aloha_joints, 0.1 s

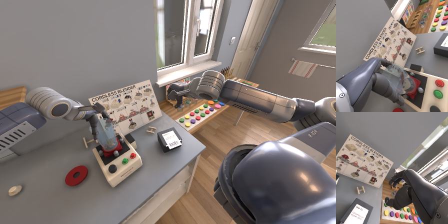R joints 88 99 -73 120 67 -58 50, 483 -323 332, 33 -2 -94, 94 -10 33, 38, tips 15 20 124, 24 74 126, 6 74 125, -10 40 66, -22 39 60. L joints 22 98 -85 81 79 -63 32, 576 1 264, 0 0 -100, -86 52 0, 96, tips 15 12 123, 24 -107 124, 6 -106 125, -10 -41 63, -21 -38 58. Torso joints 602. Base. Head -33 39. Camera 105 -47 654, 65 -42 -64, -54 -84 0
[0.385, 1.715, -1.488, 1.407, 1.376, -1.107, 0.552, 1.00, 0.015, 0.012, 0.123, 0.024, -0.107, 0.124, 0.006, -0.106, 0.125, -0.010, -0.041, 0.063, -0.021, -0.038, 0.058, 1.534, 1.724, -1.269, 2.099, 1.168, -1.013, 0.870, 0.40, 0.015, 0.020, 0.124, 0.024, 0.074, 0.126, 0.006, 0.074, 0.125, -0.010, 0.040, 0.066, -0.022, 0.039, 0.060, 0.602, 0.000, 0.000, 0.000, -0.573, 0.689]

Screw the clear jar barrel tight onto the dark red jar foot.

[0.281, 1.776, -1.558, 1.418, 1.209, -1.282, 1.082, 1.00, 0.015, 0.012, 0.123, 0.024, -0.106, 0.124, 0.006, -0.106, 0.125, -0.010, -0.041, 0.064, -0.021, -0.038, 0.058, 1.534, 1.723, -1.270, 2.098, 1.167, -1.012, 0.870, 0.40, 0.015, 0.020, 0.124, 0.024, 0.074, 0.125, 0.006, 0.074, 0.125, -0.010, 0.040, 0.066, -0.021, 0.039, 0.060, 0.602, 0.000, 0.000, 0.000, -0.572, 0.689]
